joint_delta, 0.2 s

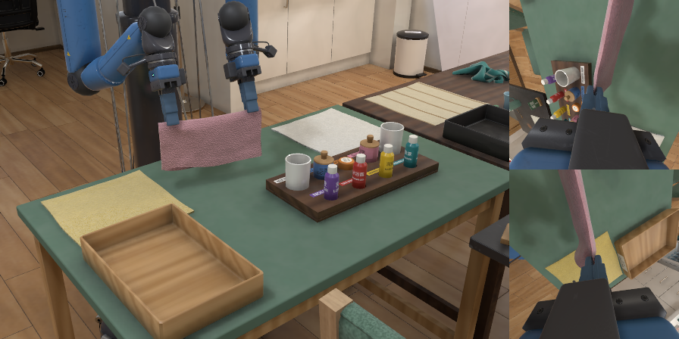R joints -31 -8 139 -12 -111 -65, 378 -89 940, 37 -1 -93, 93 -1 37, 5. L joints -27 -13 141 -12 -105 -68, 380 112 939, 44 0 -90, -90 1 -44, 5. Torso joints 671. Base. Camera 1606 -434 1458, -81 37 -46, 41 91 -1

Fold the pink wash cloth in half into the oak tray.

R501499500500501500501 L499501499499500500501 B502491436
